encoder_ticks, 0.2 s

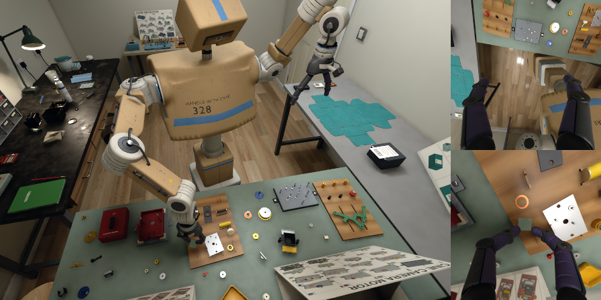R joints 91 20 -128 77 -53 8 94, 431 -247 45, -1 0 -100, 56 83 -1, 18, tips 0 -17 146, 0 17 147. L joints 165 28 -129 106 -84 61 -122, 298 281 478, 0 0 -100, 0 -100 0, 126, tips 0 75 146, 0 -74 147. Torso joints 588. Base. Camera 791 -257 888, -65 27 -71, 40 92 -1
3080,2272,596,2928,1440,2140,3121,18,0,-17,146,0,17,147,3928,2368,584,3254,1094,2737,657,126,0,75,146,0,-74,147,588,0,0,2048

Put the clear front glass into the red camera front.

3040,2271,623,2893,1432,2119,3092,18,0,-17,146,0,17,147,3928,2368,584,3254,1094,2737,658,126,0,75,146,0,-74,147,588,0,0,2048
